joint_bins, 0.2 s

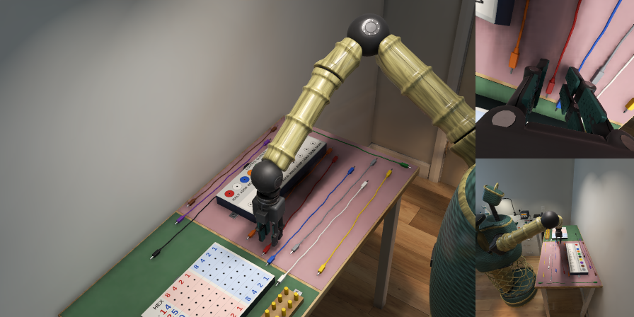R joints 124 22 51 112 -66 -57 -11, 650 -6 44, 0 1 -100, -99 11 0, 30. Torso joints 520. Base. Camera 189 974 1270, 37 -67 -65, -90 -42 -9

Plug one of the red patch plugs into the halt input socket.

128 127 127 128 128 130 134 49 128 128 128 128
